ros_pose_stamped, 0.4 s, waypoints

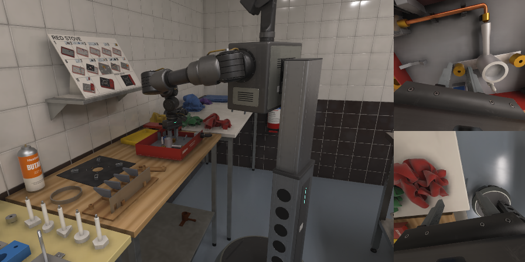R 403 -381 133, 16 -7 -98, -93 -34 -13, 76. L 535 119 44, 0 0 -100, 7 100 0, 32. Camera -444 1059 513, 62 -73 -30, -77 -64 -2
right_pose: {position: {x: 0.4034, y: -0.3814, z: 0.1325}, orientation: {x: -0.813, y: 0.575, z: -0.085, w: 0.020}}
right_gripper: {position: 0.0759}
left_pose: {position: {x: 0.5349, y: 0.1190, z: 0.0438}, orientation: {x: -0.033, y: -0.999, z: 0.000, w: 0.002}}
left_gripper: {position: 0.0324}

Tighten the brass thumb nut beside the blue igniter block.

right_pose: {position: {x: 0.4033, y: -0.3813, z: 0.1327}, orientation: {x: -0.814, y: 0.575, z: -0.085, w: 0.020}}
left_pose: {position: {x: 0.5356, y: 0.1188, z: 0.0445}, orientation: {x: -0.229, y: -0.973, z: 0.000, w: 0.002}}
left_gripper: {position: 0.0004}
